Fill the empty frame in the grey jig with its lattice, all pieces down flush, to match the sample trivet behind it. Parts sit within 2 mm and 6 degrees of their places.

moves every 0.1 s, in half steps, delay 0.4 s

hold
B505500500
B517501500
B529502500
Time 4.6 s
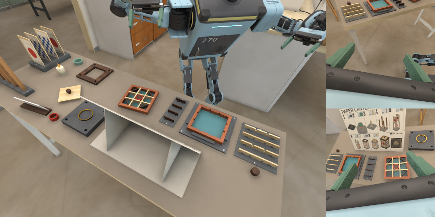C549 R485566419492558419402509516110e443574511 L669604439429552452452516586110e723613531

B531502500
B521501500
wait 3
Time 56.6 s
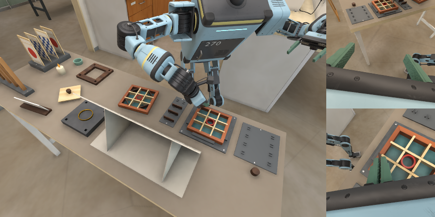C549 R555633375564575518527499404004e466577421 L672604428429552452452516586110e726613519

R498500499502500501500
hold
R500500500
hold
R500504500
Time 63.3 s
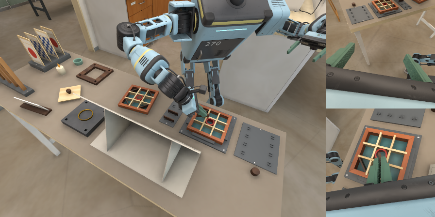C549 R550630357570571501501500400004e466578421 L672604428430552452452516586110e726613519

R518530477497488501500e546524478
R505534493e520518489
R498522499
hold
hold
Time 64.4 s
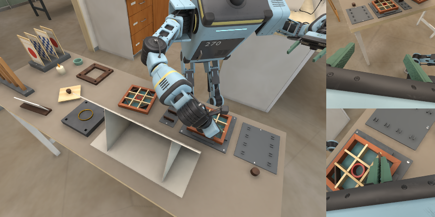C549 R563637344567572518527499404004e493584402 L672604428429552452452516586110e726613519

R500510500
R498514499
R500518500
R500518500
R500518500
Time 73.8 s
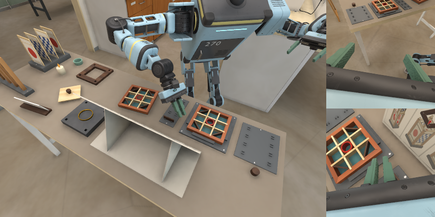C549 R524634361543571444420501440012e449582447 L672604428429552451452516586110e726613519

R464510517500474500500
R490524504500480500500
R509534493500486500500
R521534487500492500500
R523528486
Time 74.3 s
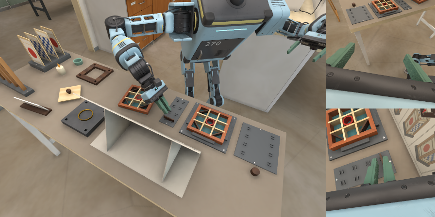C549 R509635367557571459442500419012e445585459 L672604428429552451452516586110e726613519

R523522488
R517516492
hold
hold
R500500500
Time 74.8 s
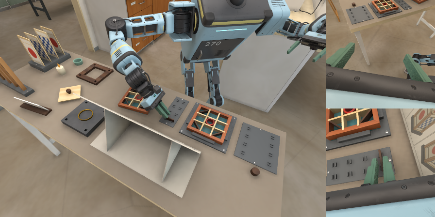C549 R510643366562571466452500413012e446584453 L672604428429552452452516586110e726613519

hold
R500500500500500500488
hold
hold
hold
R500488500
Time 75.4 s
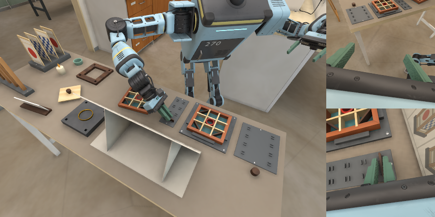C549 R512645364562571466451500413012e447584450 L672604428429552452452516586110e726613519

R500466500
R507444499500502500500
R523430497500508500500
R543440496500516500500
R563468494500524500500
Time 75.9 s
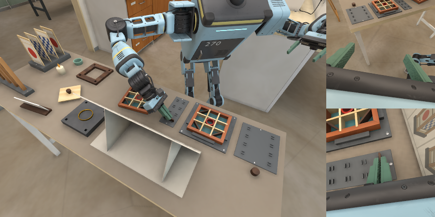C549 R512644365562571466451500413004e447584451 L672604428429552452452516586110e726613519

R577492493500528500500e513480464 Le500502500
R581498493500530500500
R578498494500530500500
R580502497500530500500e531496437 Le500500500
R582500496500530500500e541504428 Le500498500
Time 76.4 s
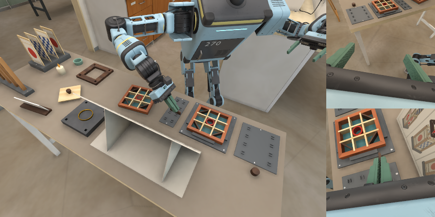C549 R519630364558571461444500417004e447582450 L672604428429552451452516586110e726613519

R587498494501534498500
R592496493499536497500
R591498495498534499500
R591498495498534499500e597492409
R582504496500532500500e602494419
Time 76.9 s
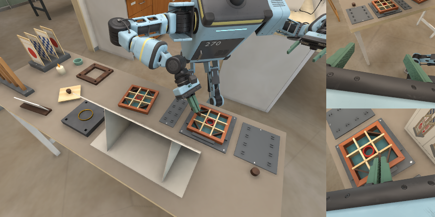C549 R544630363544572446422500437004e455579434 L671604428429552452452516586110e726613519

R566516498500526500500e591504439
R543528501501516498500
R517534501500508500500
R503528499500502500500
hold
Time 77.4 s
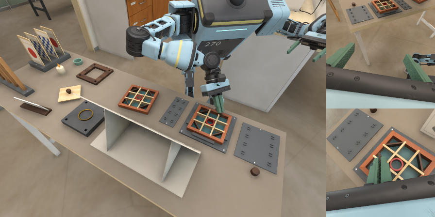C549 R568630362525571435406501465004e479577410 L672604428429552452452516586110e726613519

hold
R499500502
hold
R498504499
R497508501
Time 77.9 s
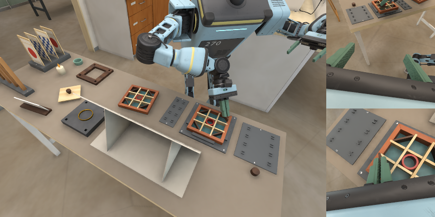C549 R574637362520572433404501472004e487581405 L672604428429552452452516586110e726613519

R499510502
R500510500
R500508500
R500508500
R500512500
R500516500
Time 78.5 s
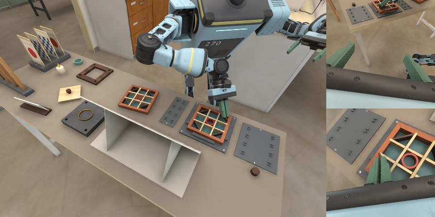C549 R574638362520572433404501472004e487582405 L672604428429552452452516586110e726613519

R500518500
R500518500
R500514500e505502498
R500506500
hold
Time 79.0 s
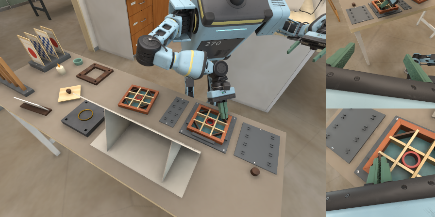C549 R573641362520572433404501472004e487584405 L672604428429552452452516586110e726613519

hold
R500504500500500500510
R500504500500500500508
hold
hold
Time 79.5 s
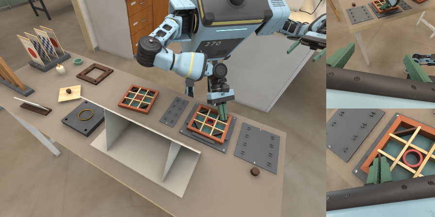C549 R574644362520571433404501472004e488585404 L672604428429552452452516586110e726613519

R500488500
R500464500
R504448484
R511446459e510470496
R519460434497500501500e524476489
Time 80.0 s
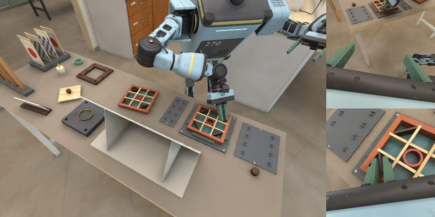C549 R574644362520572433404501472012e488585404 L672604428429552452452516586110e726613519

R524478417496500500500e537488483
R523490410496500498500e537498483
R525490406494500498500e542500483
R525494406494500500500e549506482
R526494409494500500500e553502483
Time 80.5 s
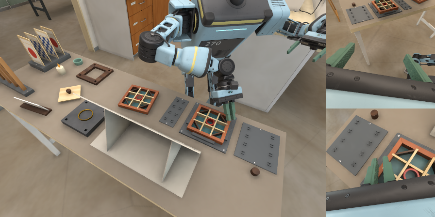C549 R577633352520571432404501472012e490579403 L672604428429552452452516586110e726613519

R523498414
R521500424496500500500
R515508443
R508516466496500498500
R504520486
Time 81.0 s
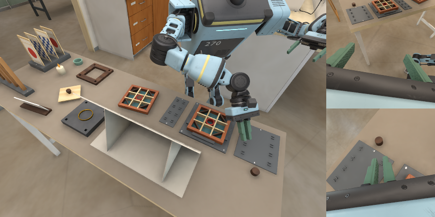C549 R584630326520568429404500472012e503579399 L672604428430552451452516586110e726613519

hold
hold
hold
R501508492500500500540
R505518483500500500540
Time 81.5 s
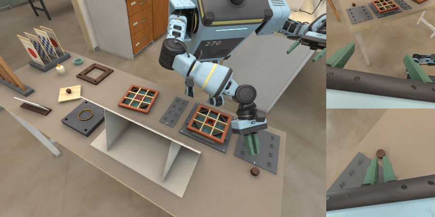C549 R587633315521566428404500472012e512583397 L672604428429552452452516586110e726613520

R509526478500502500540
R510528476499500502527
R509526473499500502500
R509528473
R508526475
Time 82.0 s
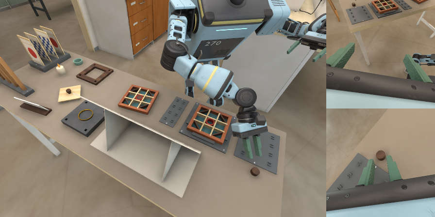C549 R587636313521566428404500473034e513584396 L672604428429552452452516586110e726613520

R505522478
R503518482
R504512486
hold
R501502498
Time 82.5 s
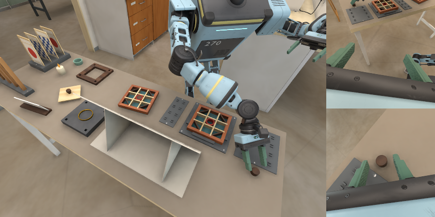C549 R590643306520566428404500473054e522589396 L672604428429552452452516586110e726613520

hold
hold
R500498500500500500460
R500498500500500500460
R500500500500500500460
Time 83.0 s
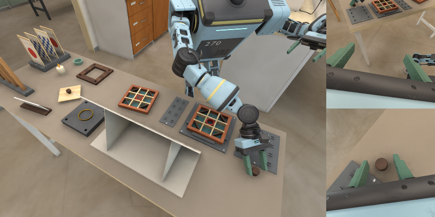C549 R591646303520566428404500473054e526592396 L672604428429552452452516586110e726613520

R500500500500500500464
hold
hold
R500496500
R500472500
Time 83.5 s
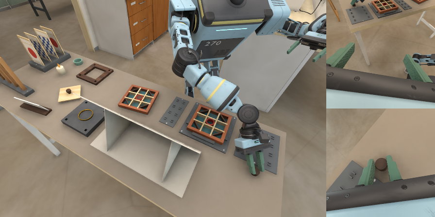C549 R591646303520566428404500473027e526592396 L672604428429552452452516586110e726613520

R500444500
R498420504e484450497
R493410512e471440501
R477432540
R459462565501500498500
R448488582
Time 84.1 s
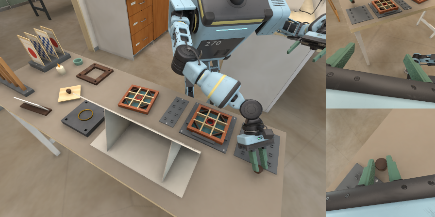C549 R591637304520566427404500473026e525589396 L672604428429552452452516586110e726613520

R447498588
R447502590
R447502590e420490531
R447502590503500499500e422488536
R446502592
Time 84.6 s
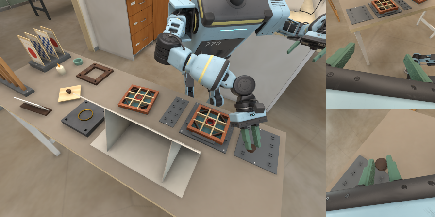C549 R581624319521565427404500473026e507578398 L671604428429552452452516586110e726613519

R446504592
R447508588
R459524572e448512535
R472546547e466518523
R486552522e485522509
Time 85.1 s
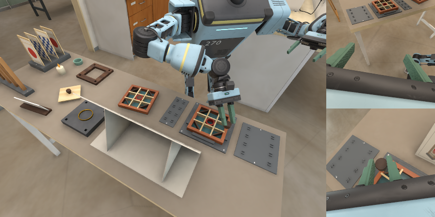C549 R566624344521566428404501473026e484576407 L672604428429552451452516586110e725612520

R497544507
R501530503
R500510500
R500502500
hold
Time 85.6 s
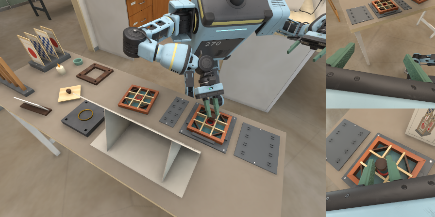C549 R558633358521566428404501473026e473580414 L672604428429552452452516586110e726613519

hold
R500504500
R500508500
R498510499
R498508499
R500508500
